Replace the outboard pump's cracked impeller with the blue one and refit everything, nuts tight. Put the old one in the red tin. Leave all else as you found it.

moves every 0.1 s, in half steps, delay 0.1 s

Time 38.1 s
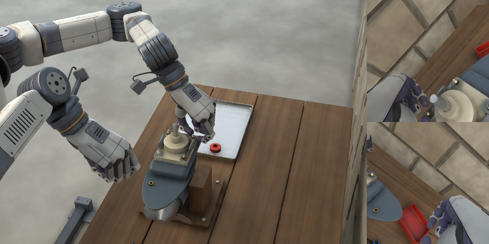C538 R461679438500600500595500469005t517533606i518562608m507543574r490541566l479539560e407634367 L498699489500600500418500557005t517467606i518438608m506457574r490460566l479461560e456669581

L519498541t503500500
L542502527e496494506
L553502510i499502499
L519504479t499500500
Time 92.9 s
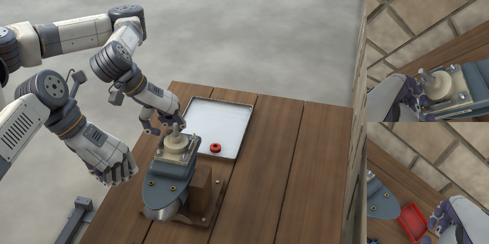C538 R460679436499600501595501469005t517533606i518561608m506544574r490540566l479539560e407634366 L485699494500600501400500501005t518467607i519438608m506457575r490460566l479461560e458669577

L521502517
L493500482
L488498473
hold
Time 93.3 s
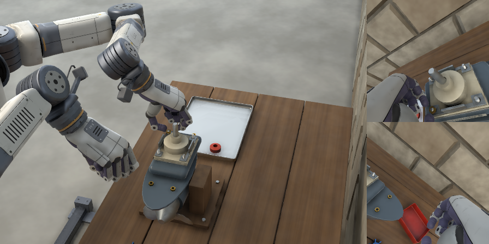C538 R460679438499600500595501469005t517533606i518561608m506544574r490540566l479539560e408634367 L486699495500600500400500499005t518467607i518439607m506457575r490460566l479461560e458669576

hold
hold
hold
hold
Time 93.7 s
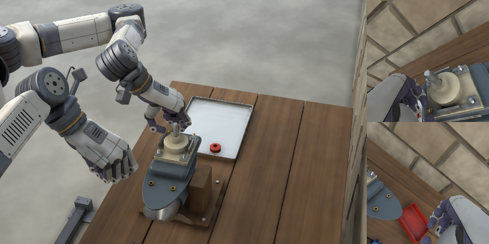C538 R460679438499600500595501469005t517533606i518561608m506544574r490540566l479539560e407634367 L486699495500600500400500499005t517467607i518439607m506457575r490460566l479461560e458669576

hold
hold
L500500500500504500500
L500498498500508500500
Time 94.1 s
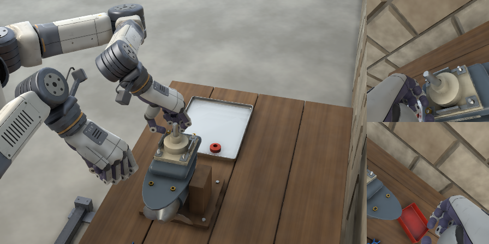C538 R460679438499600500595501469005t517533606i518561608m506544574r490540566l479539560e407634367 L486699495500600500400500500005t517467607i518439607m506457575r490460566l479461560e458669576

hold
hold
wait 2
Lt500496500i500504501
hold
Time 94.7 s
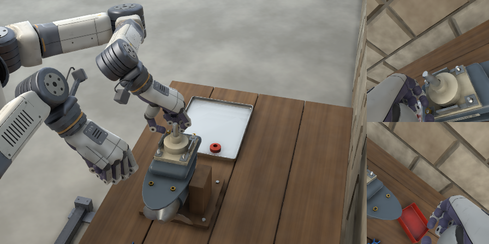C538 R460679438499600500595501469005t517533606i518561608m506544574r490540566l479539560e407634367 L486698494500600500400500503004t517467607i518439608m506457575r490460566l479461560e458669577

Lt500496500i500505500
Lt500499500i501506500
Lt500501499i500502499
Lt501498497i501505497m500500498r500500498l500499498
Lt501494495i501507494m500500497r500500497l501500497
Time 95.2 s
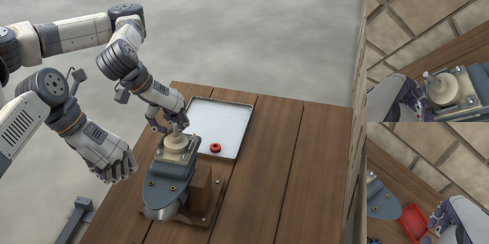C538 R460679438499600500595501469005t517533606i518561608m506544574r490540566l479539560e407634367 L486698494500600500400500503000t517465607i518443609m507457574r490460566l479461560e458669577

Lt501493496i502508495m500500497l501500497
Lt501491496i502509495m500500497r500500497l501499497
Lm500500497r500500497l501500497
Lm500500497l500500498
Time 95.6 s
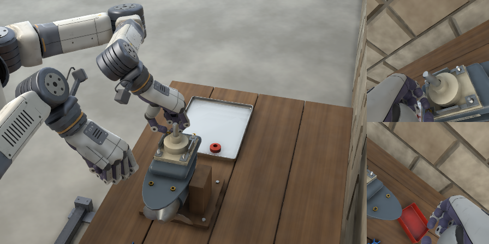C538 R460679438499600500595501469005t517533606i518561608m506544574r490540566l479539560e407634367 L486698495500600500400500503000t518464605i519444608m507456571r490460562l479460556e458669577

Lm500500497r500500497l500500498
hold
Lm500500497r500499497l500499498
L500498498
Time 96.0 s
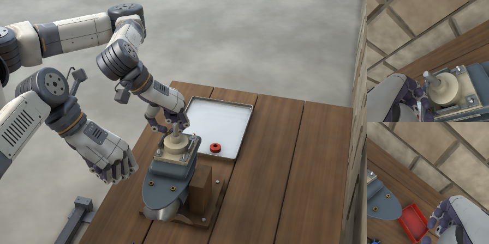C538 R460679438499600500595501469005t517533606i518561608m506544574r490540566l479539560e407634367 L486698495500600500400500503000t518464606i519443608m507456567r490460559l479460553e458669577

Lm500500497l500499498
L500496500r499499498
hold
L500494498500498500500i501510494m500499498r499499499l500499499
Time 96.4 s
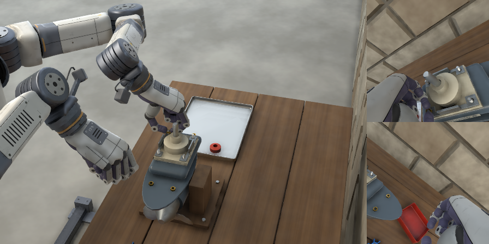C538 R460679438499600500595501469005t517533606i518561608m506544574r490540566l479539560e407634367 L486698495500600500400500503000t518464606i519444608m507456564r490458556l478459551e458669577

L500494498500494500500
L498494500500494500500
L498498500500494500500
L500500500500494500500
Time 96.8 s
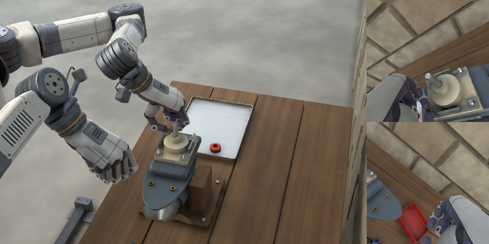C538 R460679438499600500595501469005t517533606i518561608m506544574r490540566l479539560e407634367 L486697494500600500400500499000t518464606i518444609m507455562r490458556l478458551e459668576

L500500500500494500500
L500498500500494500500
hold
L500500500500498500500
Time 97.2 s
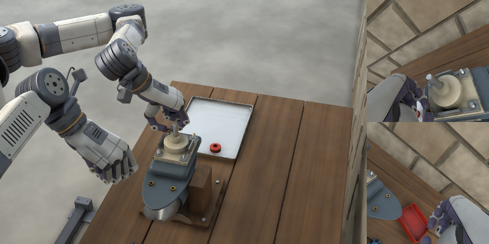C538 R460679438499600500595501469005t517533606i518561608m506544574r490540566l479539560e407634367 L486697494500600500400500495000t518464606i518444608m507455562r490458556l478458551e459668575

hold
hold
L500498500
L500494500
L500490500e500488500
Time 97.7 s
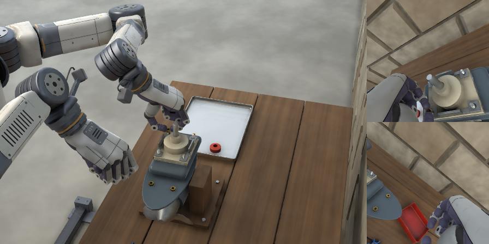C538 R460679438499600500595501469005t517533606i518561608m506544574r490540566l479539560e407634367 L486696494500600500400500494000t518464606i518444608m507455562r490458556l478458551e459668574

L500488500e500476502
L500486500e498476506
L500484504e497476508
L508488524500504500500
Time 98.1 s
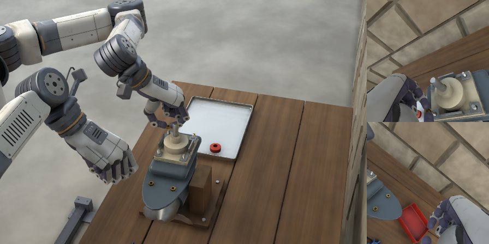C538 R460679438499600500595501469005t517533606i518561608m506544574r490540566l479539560e408633367 L486693495500600500400500494000t518464606i518444608m507455562r490458556l478458551e459663575

L515494547500508500500
L523502573500512500500
L528510588500516500500
L528530590500518500500
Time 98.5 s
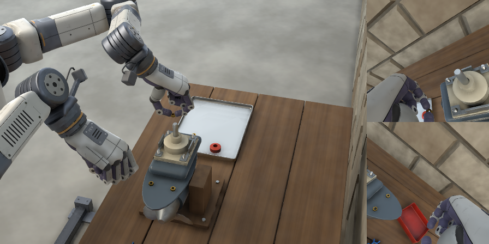C538 R460679438499600500595501469005t517533606i518561608m506544574r490540566l479539560e407633367 L491694509500600500400500503000t518464606i518444608m507455562r490458556l478458551e450664590

L526552584500520500500
L522566579500520500500
L521572575500518500500
L521576573500516498500
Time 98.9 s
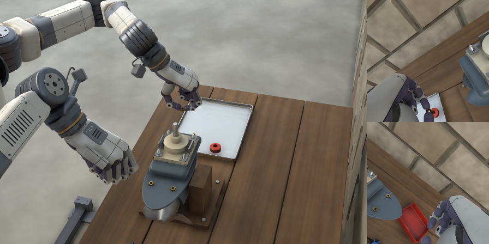C538 R460679438499600500595501469005t517533606i518561608m506544574r490540566l479539560e407633367 L495705524500600500401500516000t518464606i518444608m507455562r490458556l478458551e438669602

L519576571500516498500
L519576571500518500500t501492496r500499500
L521576571498518500500
L521576573498518500500
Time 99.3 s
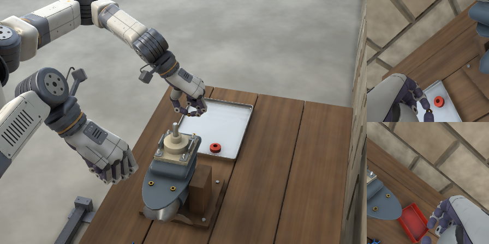C538 R460679438499600500595501469005t517533606i518561608m506544574r490540566l479539560e407633367 L500722540500600500404500529000t518464606i518444608m507455562r490458556l478458551e425671612

L519574571500518500500
L519572569500516498500
L517568563500514498500
L514554553500512500500
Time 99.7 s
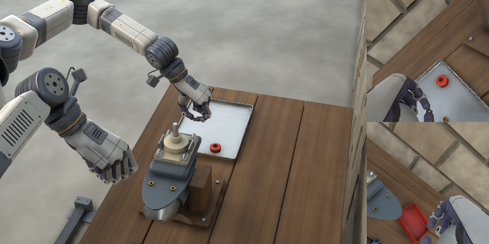C538 R460679438499600500595501469005t517533606i518561608m506544574r490540566l479539560e408633367 L504740557500600500409500542000t518465606i518444608m507455562r490457556l478458551e417673616

L511540537500510500500
L505532520
L502528504
L500522498
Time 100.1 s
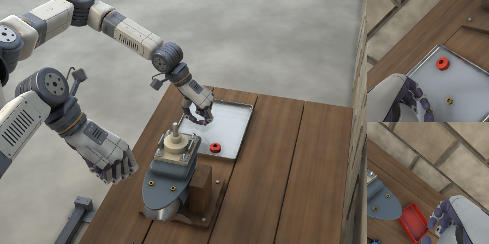C538 R460679438499600500595501469005t517533606i518561608m506544574r490540566l479539560e408633367 L505747563500600500411500546000t518465606i518444608m507455562r490457556l478458551e417674615

L500516498
L500510500
hold
L500502500
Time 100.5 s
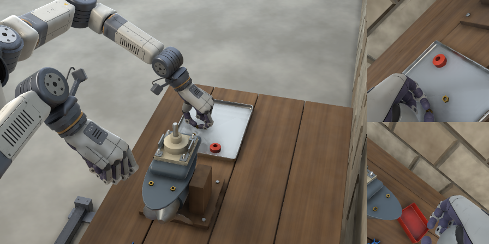C538 R460679438499600500595501469005t517533606i518561608m506544574r490540566l479539560e408633367 L505750562500600500411500546000t518465606i518444608m507455562r490457556l478458551e418675615

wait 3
Lt500496498i501505497
Lt500501500i500501500
Lt500502500i500498500
Lt500504500i499495500
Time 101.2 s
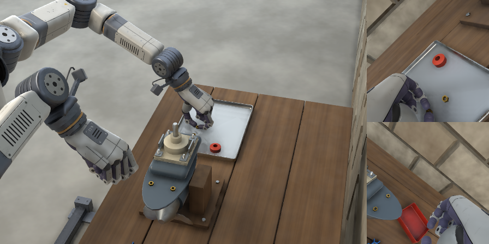C538 R460679438499600500595501469005t517533606i518561608m506544574r490540566l479539560e408633367 L505750562500600500411500546000t518465606i519444608m507455562r490457556l478458551e418675615

Lt500510500i499488500m500501503r500501502l500501501
Lt499512500i498483499m500501506r500501504l501502505
Lt499511501m500500507l500501504
Lt499507501m500500506r500501506l501502504
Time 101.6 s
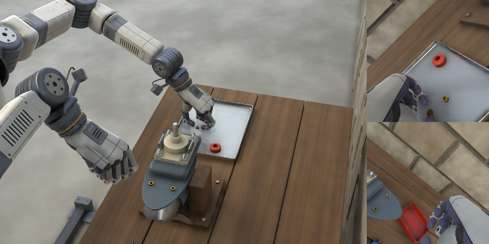C538 R460679438499600500595501469005t517533606i518561608m506544574r490540566l479539560e408633367 L505750562500600500411500546018t517476606i517430608m507457567r490458559l478460553e418675615

Lt499503500m500500506l500501504
Lr500501504l501501504
Lr500501503l500499503
Lr500500502l501500502
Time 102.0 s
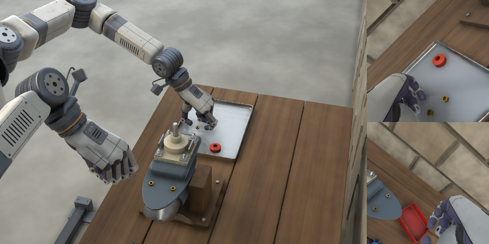C538 R460679438499600500595501469005t517533606i518561608m506544574r490540566l479539560e408633367 L505750562500600500411500546024t516480607i516425607m507457573r490459564l478461558e418675615

L500496500t500501500r500500501
L500488500
L500474500
L500460500
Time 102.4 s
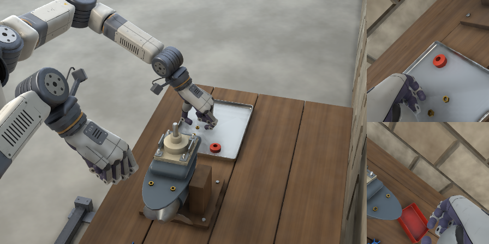C538 R460679438499600500595501469005t517533606i518561608m506544574r490540566l479539560e408633367 L505748562500600500411500546025t516481607i516425607m507456574r490460566l479461560e417674615

L497456492502506498500
L492460476502514496500
L487456463503520492500
L484448451503526490500
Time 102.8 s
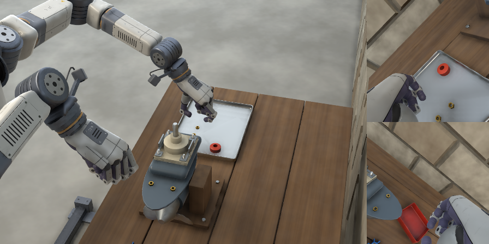C538 R460679438499600500595501469005t517533606i518561608m506544574r490540566l479539560e408633367 L504739559503600501415502552025t516481607i516425607m507456574r490460566l479461560e416672616

L482442443505532490500e504486500
L480438441505534490500
L480438439503534488500
L480440441503532488500
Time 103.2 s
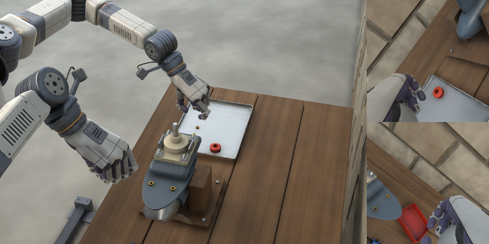C538 R460679438499600500595501469005t517533606i518561608m506544574r490540566l479539560e408633367 L501726547512599503430506571025t516481607i516425607m507456574r490460566l479461560e417670616

L482438441505534488500
L482438441505534490500
L480438441505534490500
L480440443505532488500
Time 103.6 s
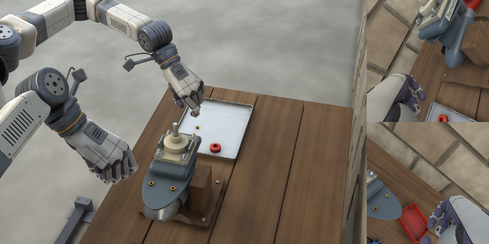C538 R460679438499600500595501469005t517533606i518561608m506544574r490540566l479539560e408633367 L497712534522598503451509587025t516481607i516425607m507456574r490460566l479461560e421669614

L482438441503532488500
L482438443503534490500
L480440441505534490500e537486479
L480444439505532488500e538484475
